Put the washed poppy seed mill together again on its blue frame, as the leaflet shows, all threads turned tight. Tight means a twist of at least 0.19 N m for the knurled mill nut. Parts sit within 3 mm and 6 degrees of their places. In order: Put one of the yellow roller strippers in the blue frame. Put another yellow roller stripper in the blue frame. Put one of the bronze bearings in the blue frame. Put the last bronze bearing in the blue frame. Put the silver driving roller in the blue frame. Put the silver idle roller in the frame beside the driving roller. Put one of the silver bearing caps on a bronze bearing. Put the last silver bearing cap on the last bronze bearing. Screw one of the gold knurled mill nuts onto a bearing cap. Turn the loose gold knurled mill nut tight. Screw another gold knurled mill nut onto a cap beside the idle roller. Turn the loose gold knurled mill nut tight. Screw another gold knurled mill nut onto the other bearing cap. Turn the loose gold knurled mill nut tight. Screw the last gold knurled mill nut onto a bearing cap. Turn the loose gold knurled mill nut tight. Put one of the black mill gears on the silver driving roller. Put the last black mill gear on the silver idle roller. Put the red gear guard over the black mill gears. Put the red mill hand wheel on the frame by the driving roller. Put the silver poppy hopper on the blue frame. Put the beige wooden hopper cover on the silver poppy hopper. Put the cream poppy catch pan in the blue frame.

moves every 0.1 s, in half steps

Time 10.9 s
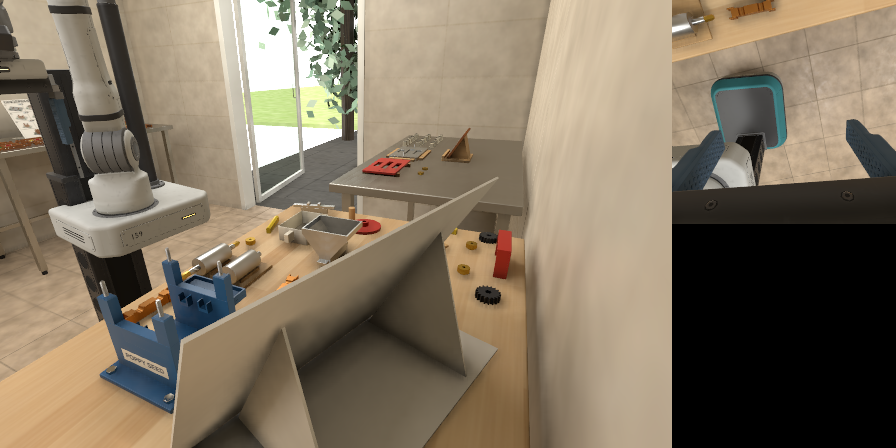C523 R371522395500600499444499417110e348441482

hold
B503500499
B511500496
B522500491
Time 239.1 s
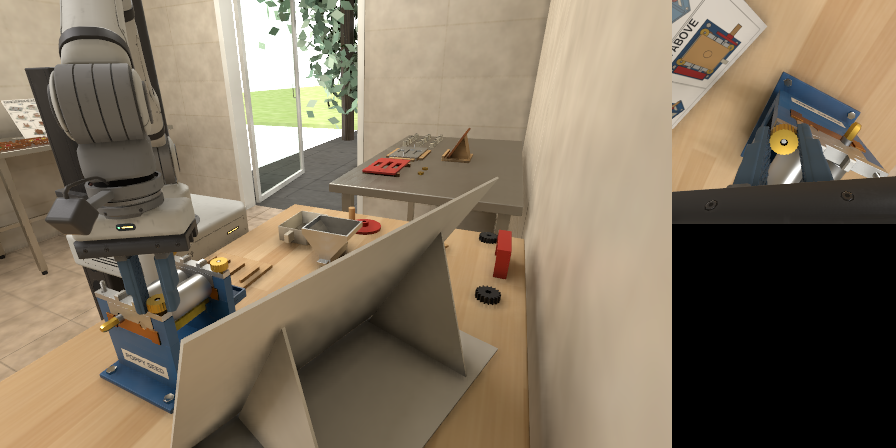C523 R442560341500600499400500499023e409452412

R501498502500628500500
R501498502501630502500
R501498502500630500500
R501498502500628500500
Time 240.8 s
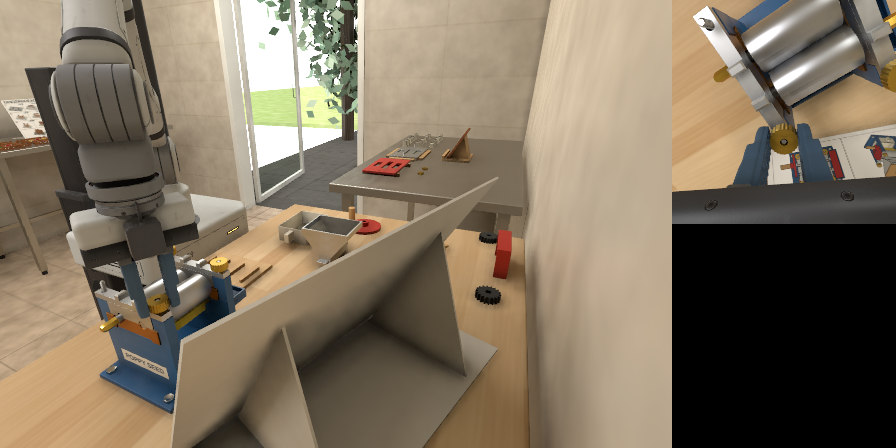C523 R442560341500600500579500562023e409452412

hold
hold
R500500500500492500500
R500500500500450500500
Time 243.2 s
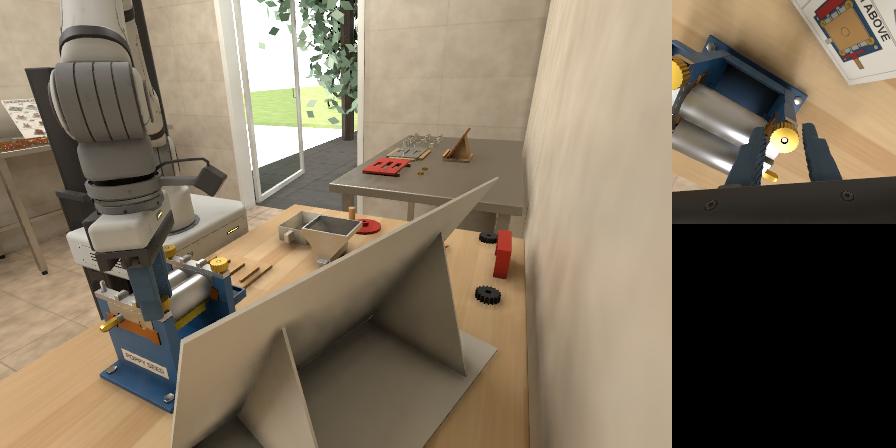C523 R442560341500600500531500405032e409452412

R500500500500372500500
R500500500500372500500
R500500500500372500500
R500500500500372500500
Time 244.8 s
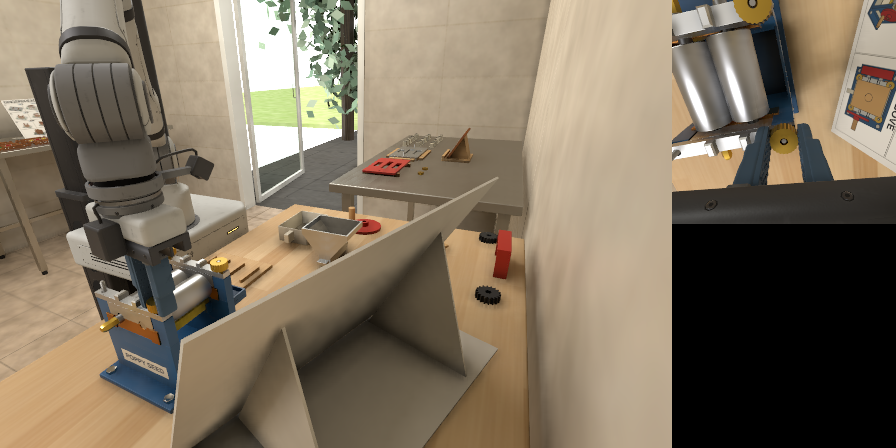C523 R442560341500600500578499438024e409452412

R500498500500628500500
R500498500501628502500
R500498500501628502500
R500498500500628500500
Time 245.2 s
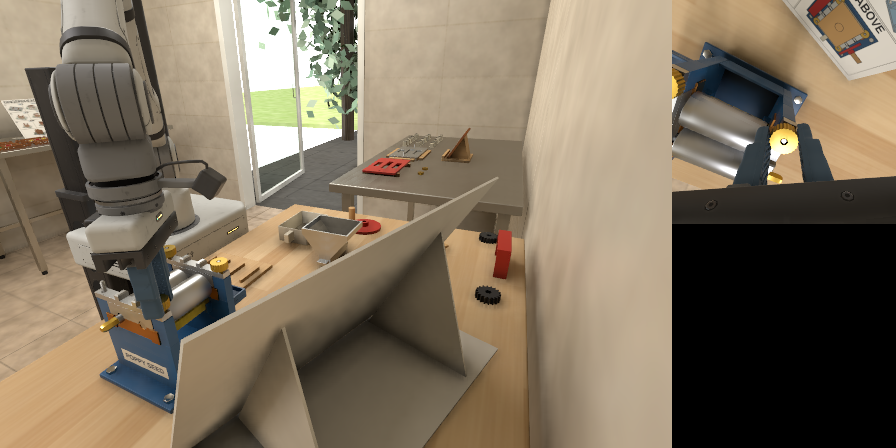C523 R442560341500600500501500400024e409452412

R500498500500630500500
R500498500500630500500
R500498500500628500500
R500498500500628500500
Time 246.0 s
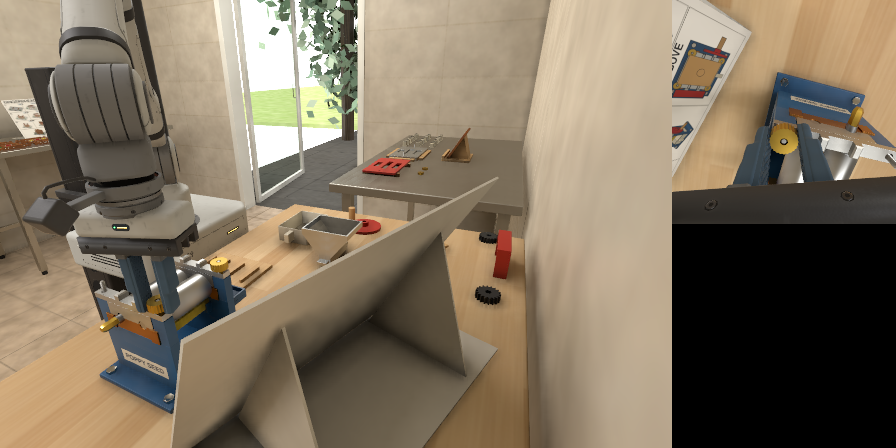C523 R442560341500600500402500521024e409452412

R501498502500628500500
R501498502500628500500
R501498502500630500500
R500498500500630500500
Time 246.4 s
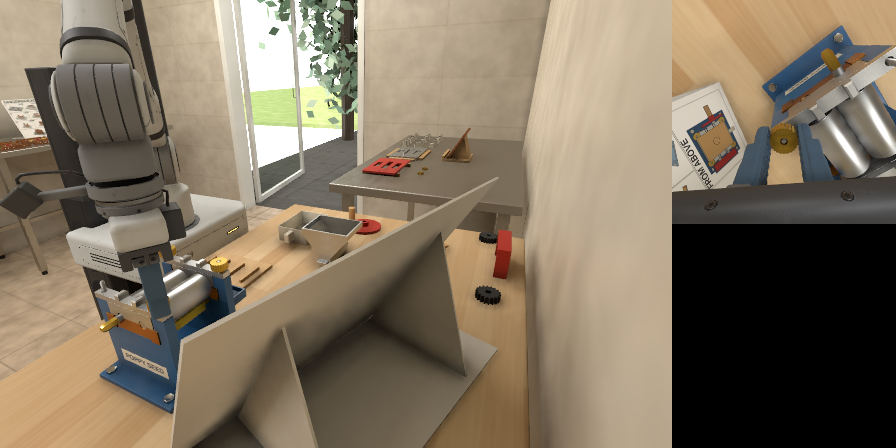C523 R442560341500600499456501590024e409452412

R500498500500628500500
R500498500500628500500
R500498500500628500500
R500498500500628500500
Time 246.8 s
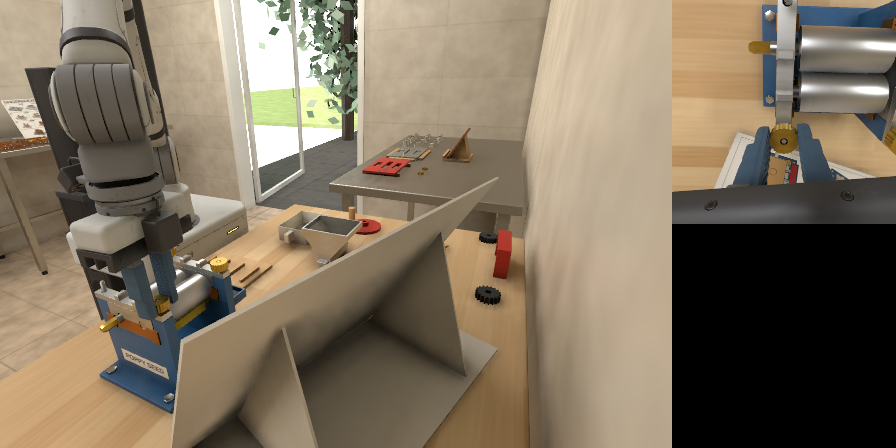C523 R442560341500600500542500591024e409452412

R500498500500620500500
R500496500500578500500
R500496500500532500500
R500496500500506500500
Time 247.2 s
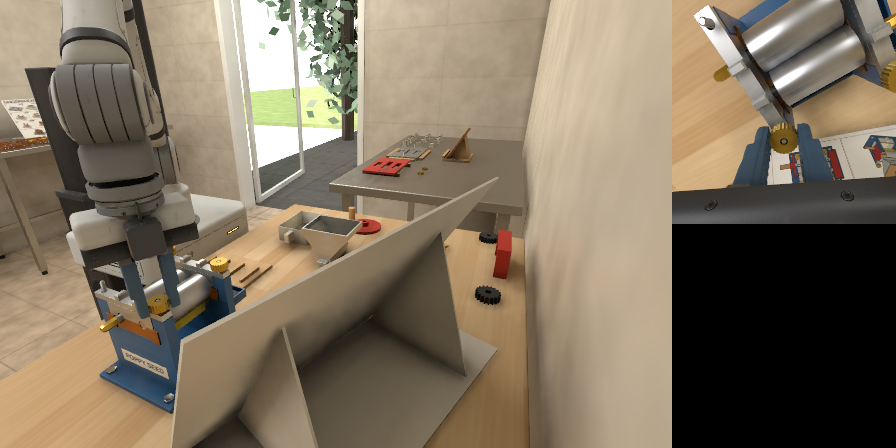C523 R442560341500600500578500562024e409452412

hold
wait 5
R500494500500500500510
R500494500500500500509
hold
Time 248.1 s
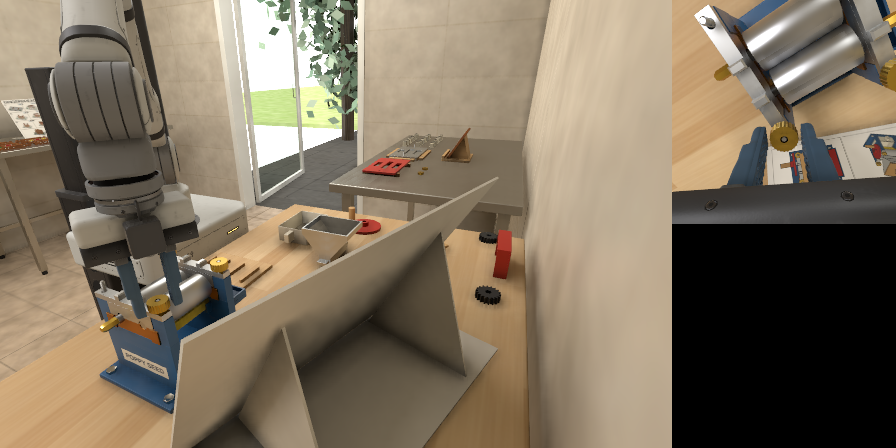C523 R442560341500600499578500562033e409452412

hold
R501502502500474500500
R499502503500428500500
R498500501500392500500
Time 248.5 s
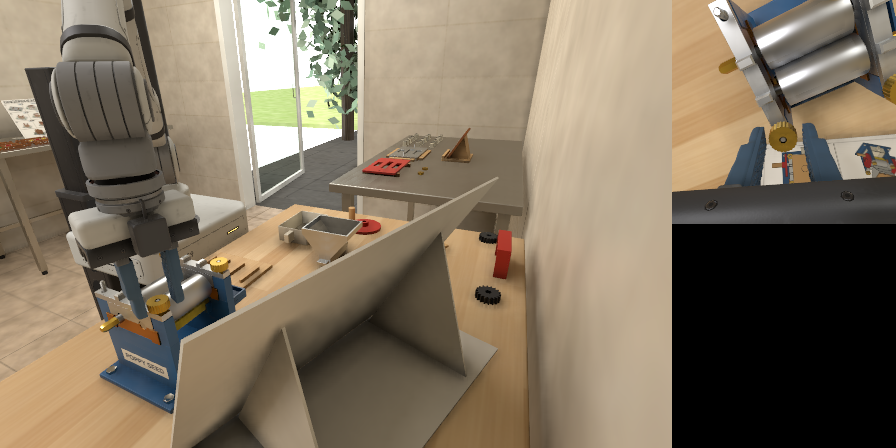C523 R442560341500600499563500577033e409452412

R500500500500378500500
R500500500502376499500
R500500500502376499500
R500500500500376500500
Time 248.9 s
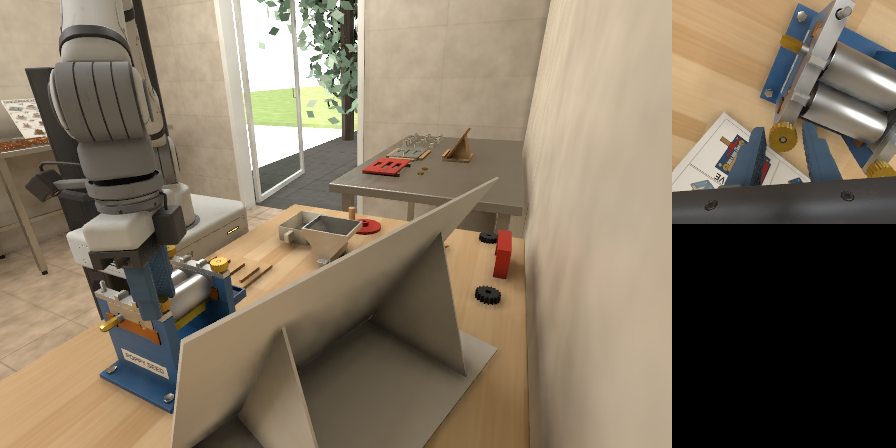C523 R442560341500600500483500599033e409452412

R500500500500376500500
R500498500500376500500
R500498500500376500500
R500500500500376500500
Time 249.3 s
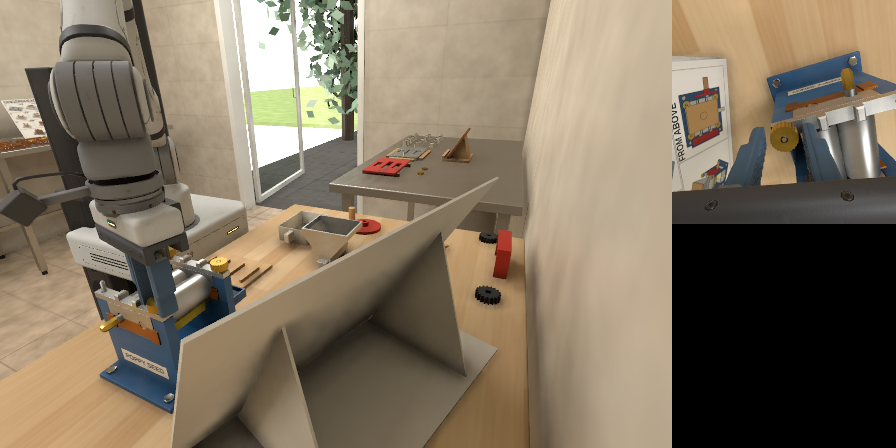C523 R442560341500600500414500551033e409452412

R500500500500376500500
R500500500500378500500
R498500501500378500500
R498500501500376500500
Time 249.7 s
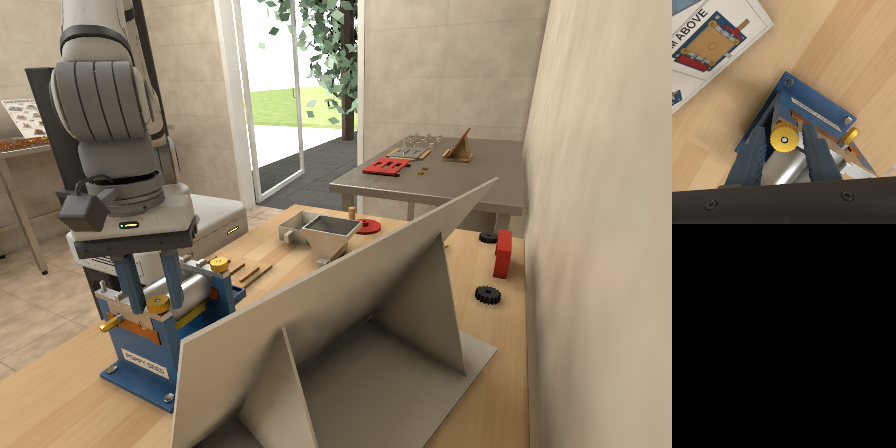C523 R442560341500600499405500468033e409452412

R500500500500376500500
R500498500500376500500
R500498500500376500500
R500500500500376500500
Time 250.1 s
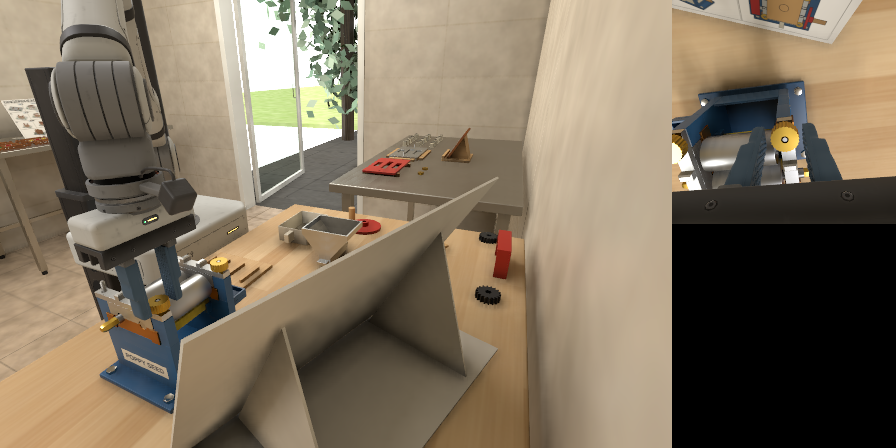C523 R442560341500600499463499407033e409452412

R500500500500376500500
R500500500500376500500
R500500500500376500500
R500500500500402500468
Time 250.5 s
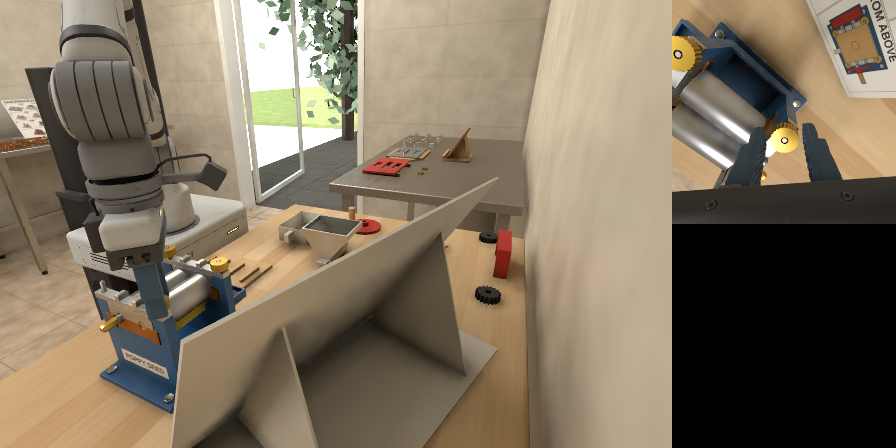C523 R442560341500600500547500412033e409452412

R500500500500448500500
hold
hold
hold
hold
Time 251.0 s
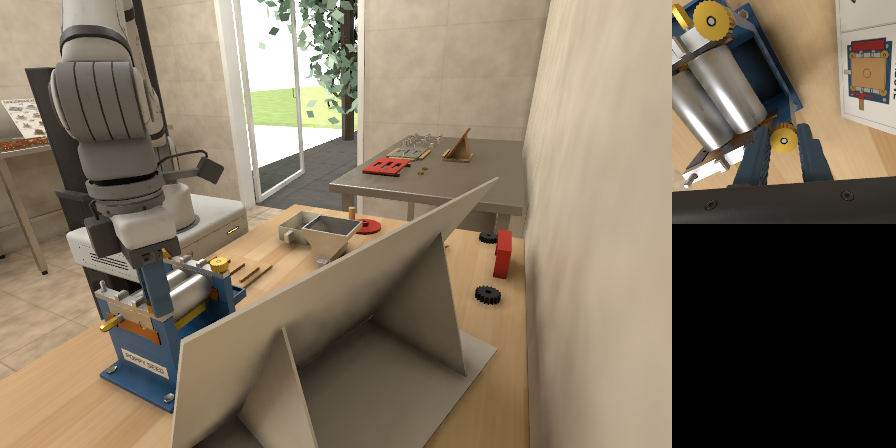C523 R442560341500600500566500425024e409452412

R500500500500526500500
R500500500500574500500
R500500500500612500500
R500498500500626500500
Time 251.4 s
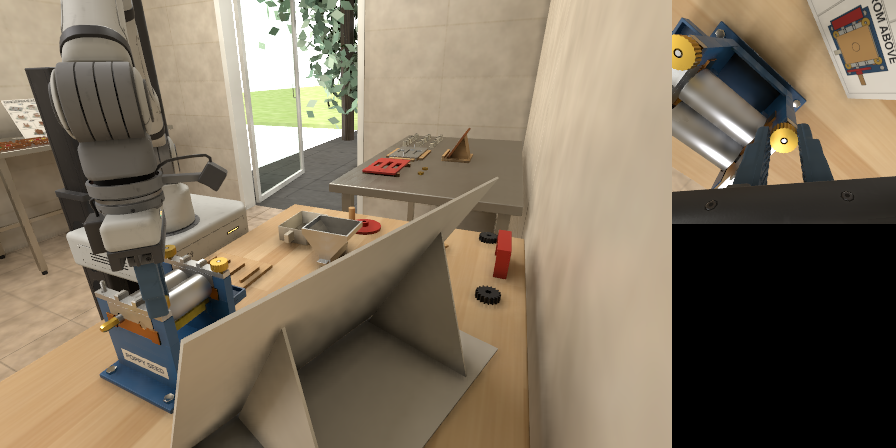C523 R442560341500600500528500404024e409452412

R498498501500626500500
R498498501500626500500
R498498501500628500500
R498498501500628500500
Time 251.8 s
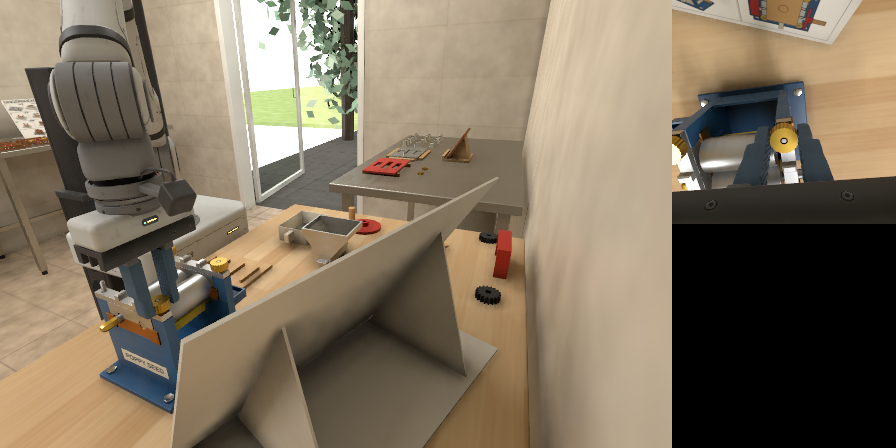C523 R442560341500600499444500417024e409452412

R498498501500628500500
R499498503500628500500
R499498503500628500500
R501498502502628499500
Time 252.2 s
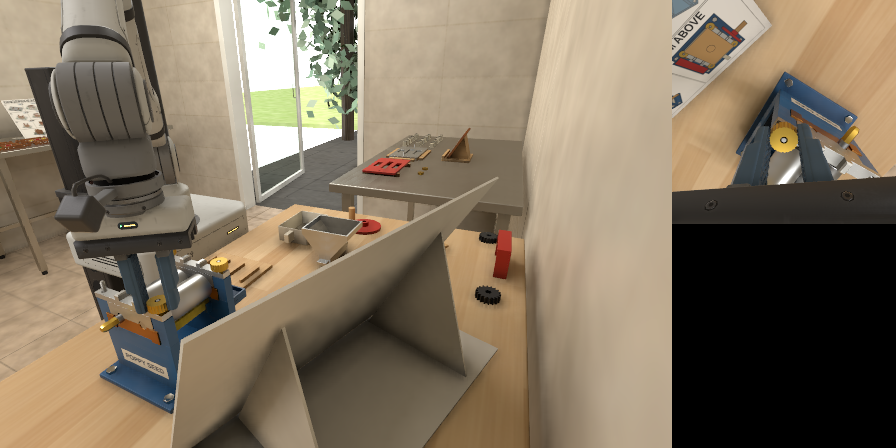C523 R442560341500600499400500492024e409452412

R500498500502628499500
R500498500500628500500
R500498500500630500500
R500500500500630500500
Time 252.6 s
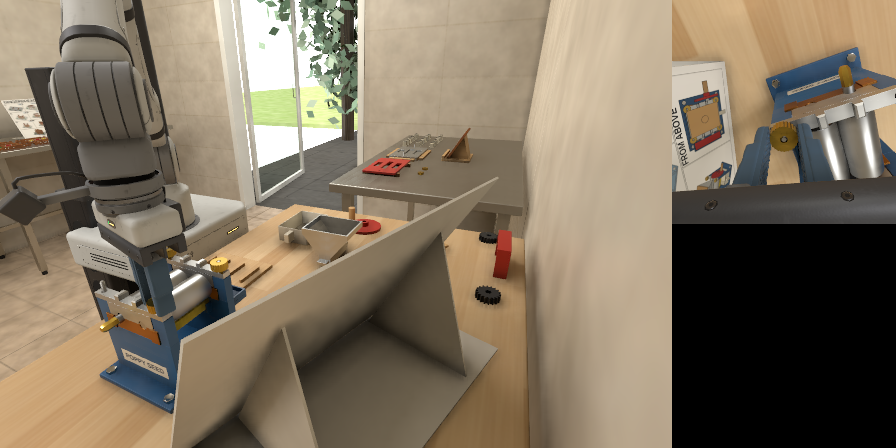C523 R442560341500600500430500572025e409452412

R500500500500616500500
R498500501500592500500
R500500500500574500500
R498500501500568500500
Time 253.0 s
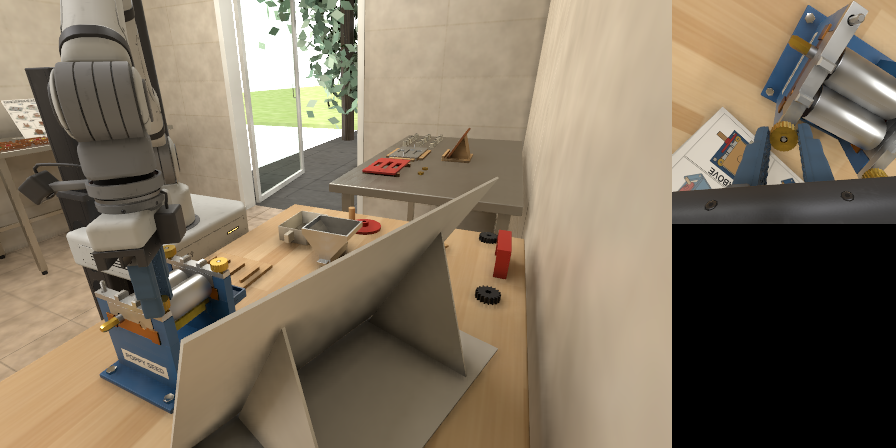C523 R442560341500600499491501600024e409452412

R498500501501566502500
R498500501501566502500
R501500502500566500500
R501500502500566500500
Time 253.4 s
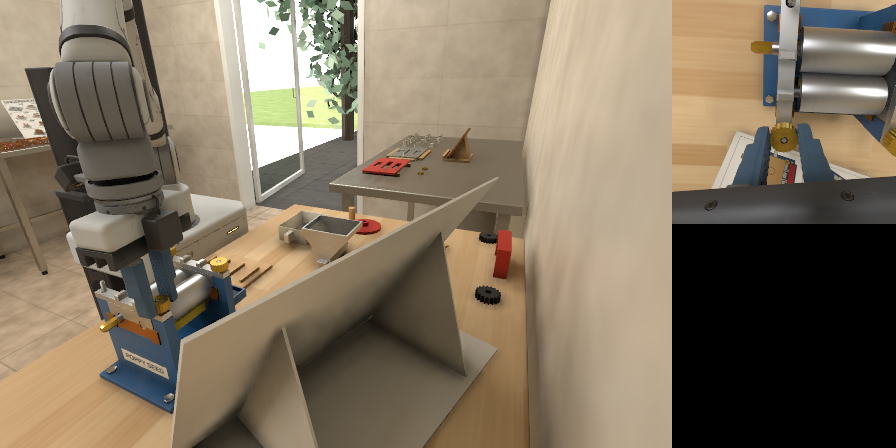C523 R442560341500600500535500594024e409452412

R500500500500554500500
hold
R500500500500510500500
hold
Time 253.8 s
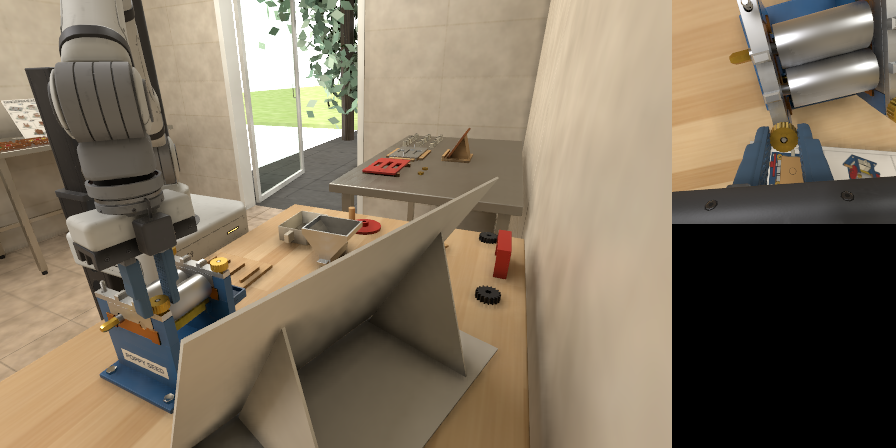C523 R442560341500600500557500582024e409452412

R500500500500500500500
R500500500500502500500
R500500500500514500500
R500500500500528500500
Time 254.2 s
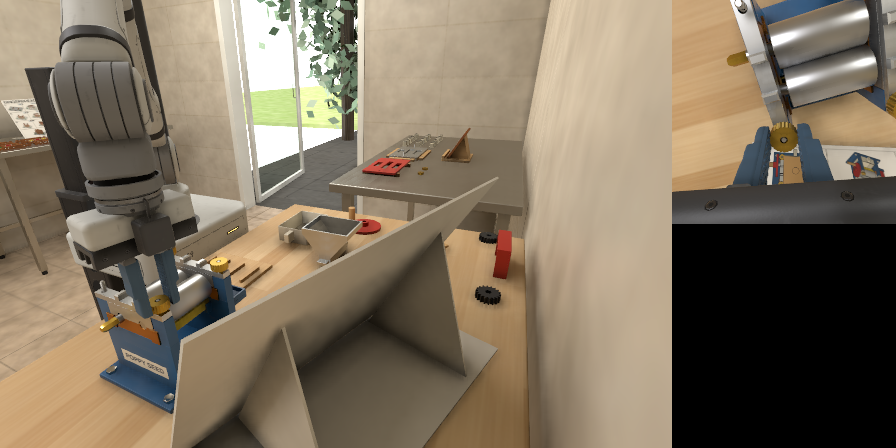C523 R442560341500600500562500579024e409452412

R500500500500536500500
R500498500500536500500
R500498500500524500500
R501498502500512500500
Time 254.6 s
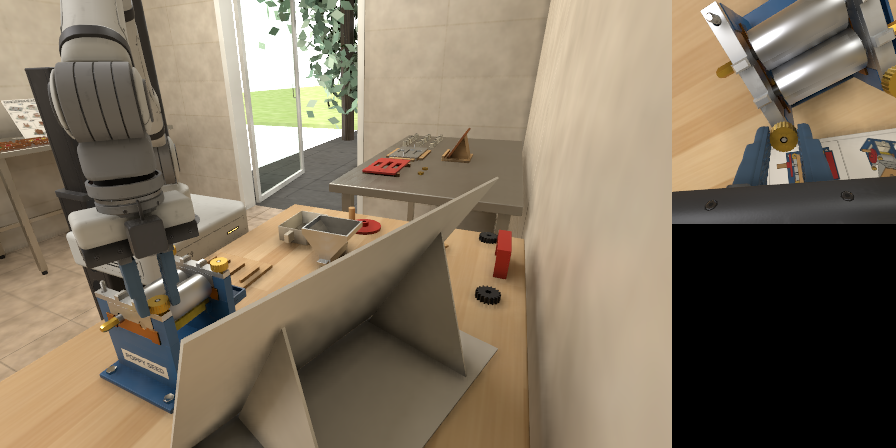C523 R442560341500600500575500566024e409452412

hold
hold
R501500502500502500510
hold
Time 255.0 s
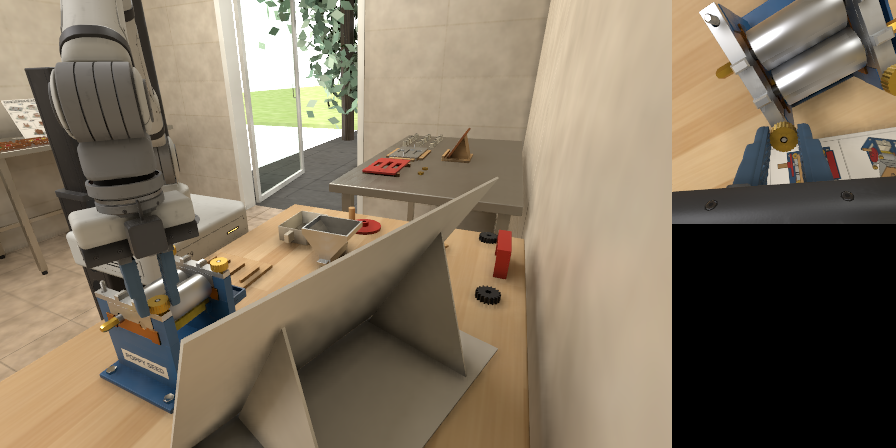C523 R442560341500600500576500565028e409452412

hold
hold
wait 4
R497502499
hold
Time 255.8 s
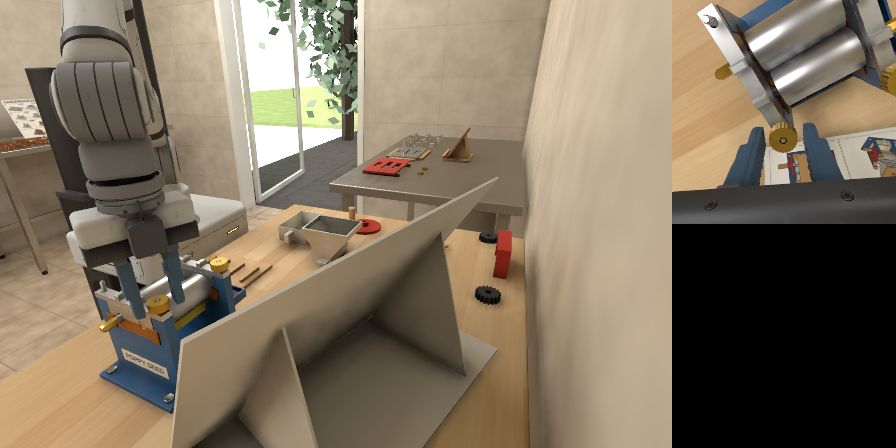C523 R442560341500600500576500565034e409452412

hold
hold
R500480500
R505460504500498500500
R521448525500484500500
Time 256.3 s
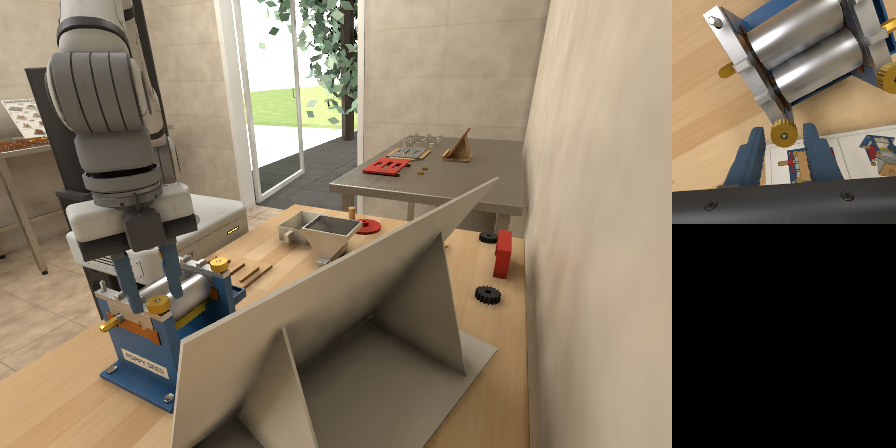C523 R442557341500600500576500565034e408451414

R539454549500468500514
R555470566500440500500
R561486575500418500500
R562498577502406499500
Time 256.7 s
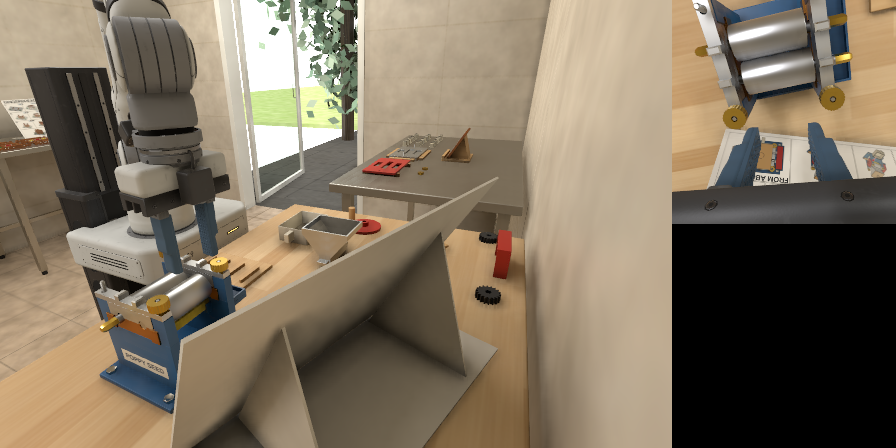C523 R452550353500600499547501588047e409448422

R561504575502402499500
R561508575502402499500
R561512575500402500500
R561514575500404500500
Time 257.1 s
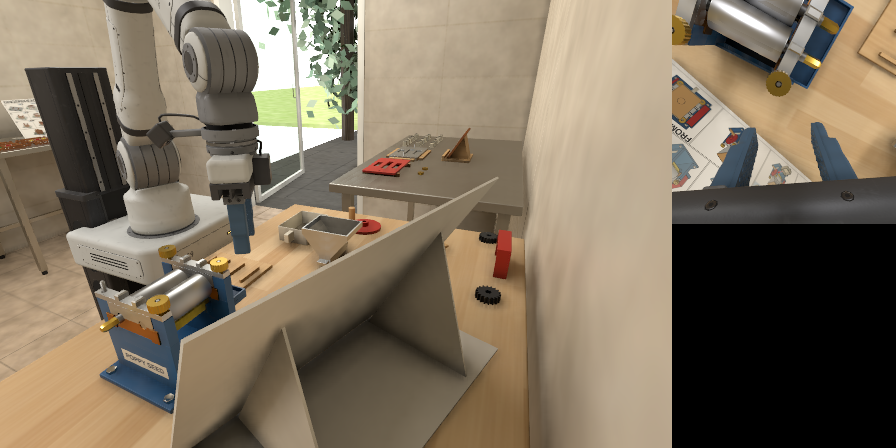C523 R465552368500600499480501598048e412447428

R560514573502404499500
R560516573502404499500
R560518573502402499500
R560520573502402499500
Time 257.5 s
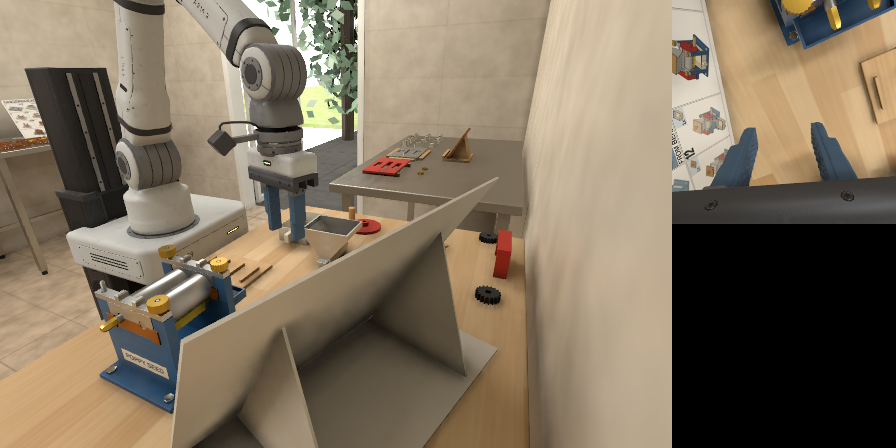C523 R477555382500600499423501563048e416447432

R560522573502402499500
R559524571500404500500
R559524571500404500500
R557528573502404499500
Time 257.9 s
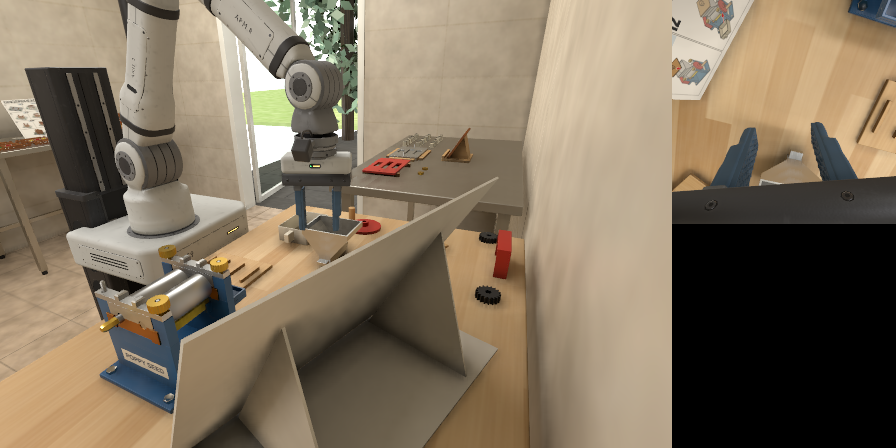C523 R490560397500600499400500500048e424449435

R559530571502402499500
R558532570502402499500
R557534568500402500500
R554540568500404500500
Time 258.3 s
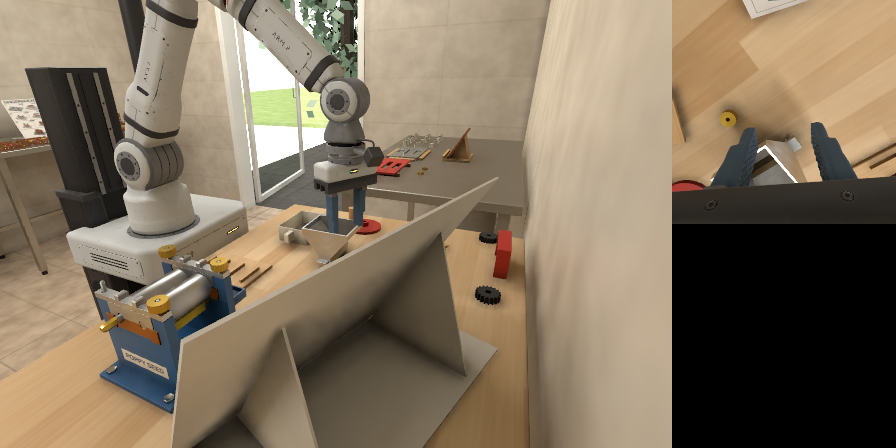C523 R502566411500600499423500437048e433452438

R554546568502406499500
R552558564502418499500
R546568556502434499500
R530566538500462500500
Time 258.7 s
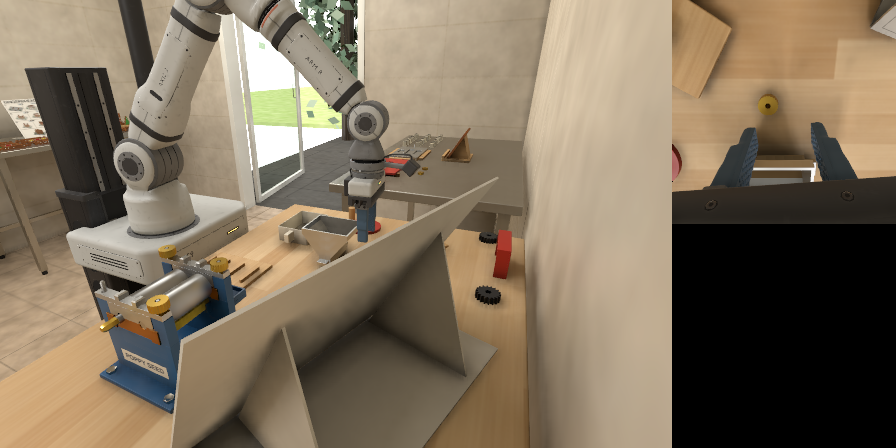C523 R513578423500600500470500405048e445459441

R515554519500484500500
R503530505
hold
hold
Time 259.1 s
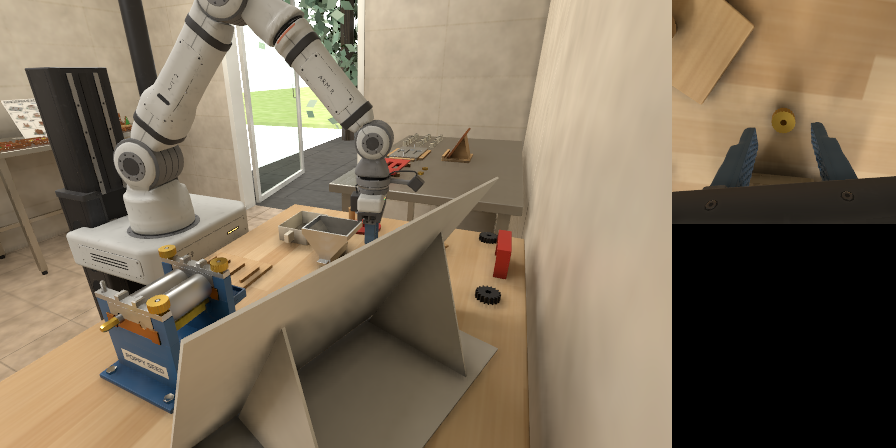C523 R515585426500600500477500403048e450463441

hold
hold
R502510499
R504522499
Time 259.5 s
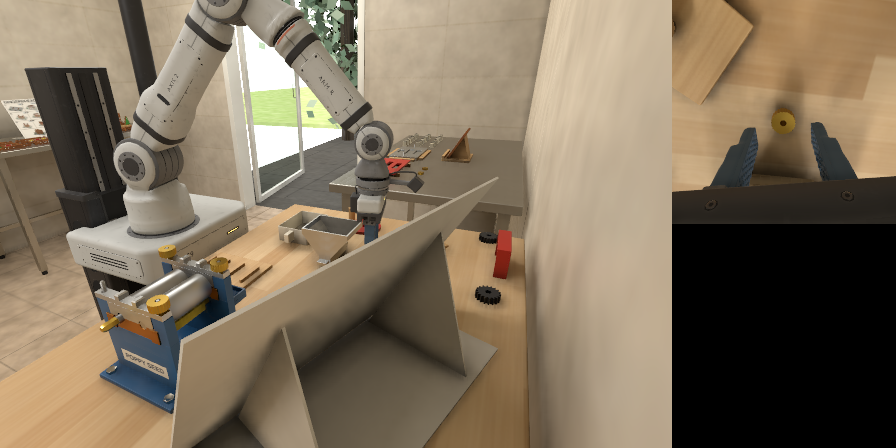C523 R515586426500600500477500403048e450463441

R504532499
R502536499
R498530501
R498522501
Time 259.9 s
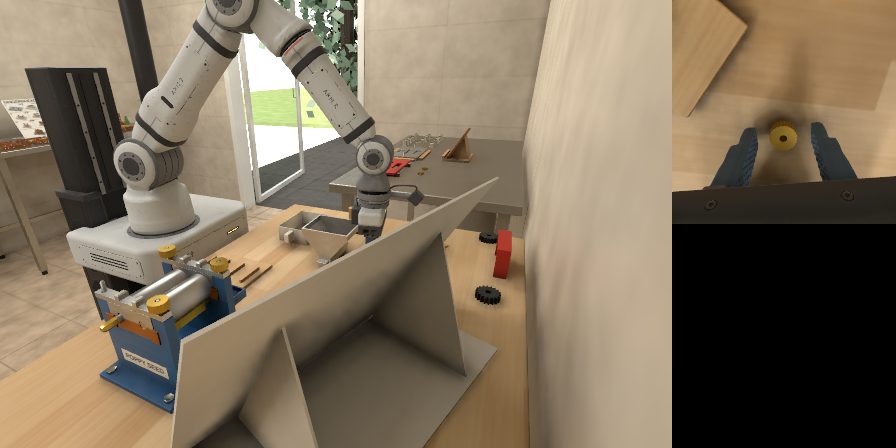C523 R515593426500600500477500403048e454466440

R500510500
R500504500
hold
R500500500500502500460
R500500500500502500460
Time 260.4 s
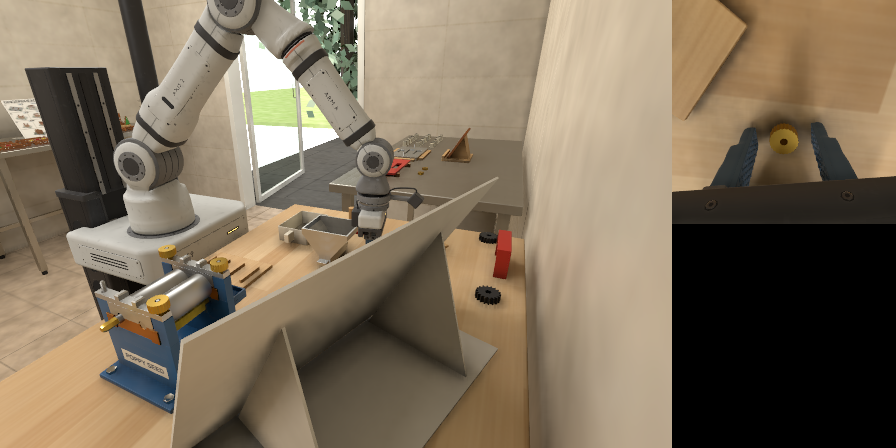C523 R516594426500600500477500403048e455467440

R500500500500500500460
R500500500500500500460
R498500501500500500466
hold
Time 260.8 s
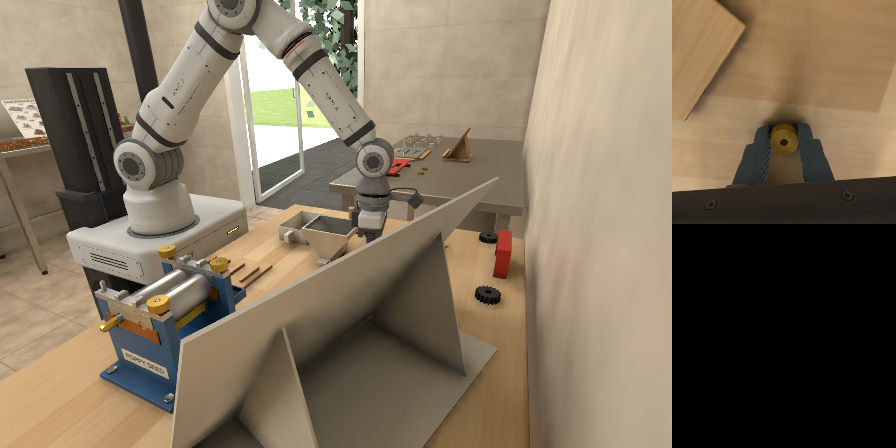C523 R516594426500600500476500403024e455467440

hold
hold
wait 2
R501482497
R503460493502498499500
